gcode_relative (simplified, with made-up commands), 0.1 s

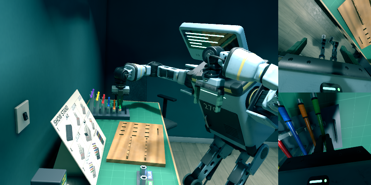R 433 -528 77, -5 -9 -100, -90 44 0, 9. L 398 169 289, 0 0 -100, 0 -100 0, 110. Base. Camera 1175 856 601, -52 -81 -27, -85 52 6

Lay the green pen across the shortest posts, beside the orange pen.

T1 G91 G1 X-0.5 Y0.1 Z-0.5 A0.0 B0.0 C0.0 S0.5
